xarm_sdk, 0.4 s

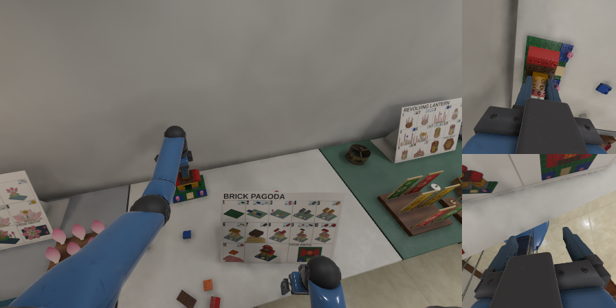R 232 -221 72, 0 0 -100, -3 -100 0, 94. L 679 210 115, 0 0 -100, -96 -27 0, 28. Base. Camera 110 0 846, 68 0 -73, 0 -100 0
right.set_servo_cartesian([232.1, -221.2, 72.3, 180.0, -0.1, -1.7])
right.set_gripper_position(850)
left.set_servo_cartesian([679.2, 209.9, 114.8, -179.8, 0.0, -74.5])
left.set_gripper_position(257)
base.move(0.0, 0.0, 0.0)

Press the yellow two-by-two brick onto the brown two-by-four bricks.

right.set_servo_cartesian([232.0, -221.2, 72.3, 180.0, -0.1, -1.7])
left.set_servo_cartesian([676.1, 209.9, 123.8, -179.9, 0.0, -74.7])
